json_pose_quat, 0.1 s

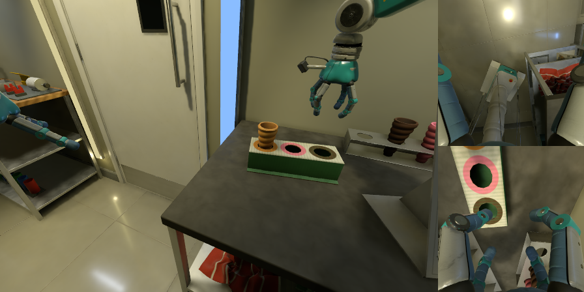R 433 -562 175, 3 -4 -100, -4 -100 3, 70, tips 0 -42 123, 41 0 123, 0 41 123, -41 0 123. L 565 130 166, 0 0 -100, 94 -34 0, 126, tips 0 105 99, 104 0 100, 0 -104 100, -104 0 101. Base. Head -30 32. Camera 154 -46 360, 73 -43 -52, -51 -86 0
{"right": {"position": [0.433, -0.562, 0.175], "rotation": [0.017, 1.000, -0.021, 0.014], "gripper": 0.070, "thumb": [0.000, -0.042, 0.123], "index": [0.041, 0.000, 0.123], "middle": [0.000, 0.041, 0.123], "ring": [-0.041, 0.000, 0.123]}, "left": {"position": [0.565, 0.130, 0.166], "rotation": [0.000, -0.819, -0.574, 0.000], "gripper": 0.126, "thumb": [0.000, 0.105, 0.099], "index": [0.104, 0.000, 0.100], "middle": [0.000, -0.104, 0.100], "ring": [-0.104, 0.000, 0.101]}, "base": [0.000, 0.000, 0.000], "head": [-0.532, 0.551]}

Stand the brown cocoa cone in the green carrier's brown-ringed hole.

{"right": {"position": [0.411, -0.607, 0.175], "rotation": [0.023, 0.999, -0.030, 0.015], "index": [0.042, 0.000, 0.123], "ring": [-0.042, 0.000, 0.123]}, "left": {"index": [0.106, 0.000, 0.099], "middle": [0.000, -0.106, 0.099], "ring": [-0.104, 0.000, 0.100]}, "head": [-0.530, 0.550]}
